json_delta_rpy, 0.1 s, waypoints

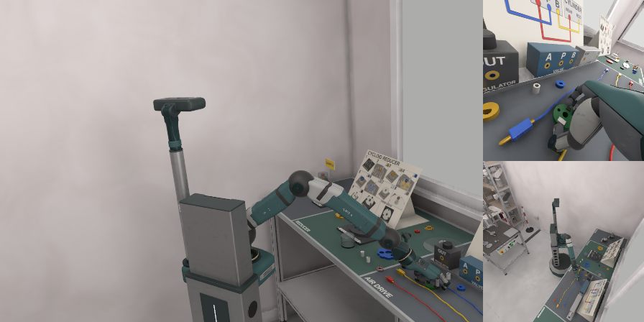R 239 -679 -2, 35 -8 -93, -23 -97 0, 27, tips 16 19 107, 16 76 108, 6 45 64. Base. Camera -1178 -960 906, 77 57 -28, 57 -82 -11

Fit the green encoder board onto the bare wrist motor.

{"arm": {"position": {"x": -0.3, "y": 0.2, "z": 0.0}, "rotation": {"roll": 0.1, "pitch": 0.2, "yaw": 0.6}, "grip": 0.35, "thumb": {"thumb_x": -1.2, "thumb_y": -5.2, "thumb_z": 3.0}, "index": {"index_x": -1.0, "index_y": 4.3, "index_z": 3.1}, "middle": {"middle_x": 0.0, "middle_y": 0.0, "middle_z": -0.1}}}
